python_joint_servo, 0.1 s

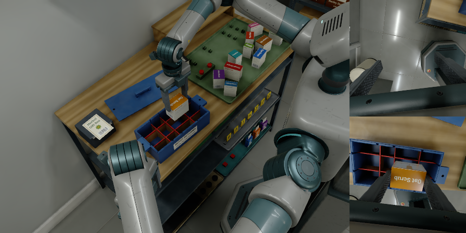R joints 105 16 -100 104 -77 81 106, 537 9 165, -1 0 -100, -34 -94 0, 78. L joints 118 82 -90 126 -70 109 -127, 391 450 271, 0 0 -100, 9 -100 0, 128. Torso joints 651. Base. Camera 116 669 1087, 34 -51 -79, -88 -47 -8
right.servo_j([1.830, 0.273, -1.740, 1.811, -1.346, 1.418, 1.850])
right.gripper.move(0.078)
left.servo_j([2.060, 1.426, -1.578, 2.200, -1.224, 1.908, -2.223])
left.gripper.move(0.128)
torso.move(0.651)
base.move(0.000, 0.000, 0.000)

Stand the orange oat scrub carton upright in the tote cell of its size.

right.servo_j([1.818, 0.257, -1.742, 1.801, -1.358, 1.407, 1.851])
right.gripper.move(0.076)
left.servo_j([2.060, 1.426, -1.578, 2.201, -1.223, 1.908, -2.222])
base.move(0.000, 0.000, 0.001)
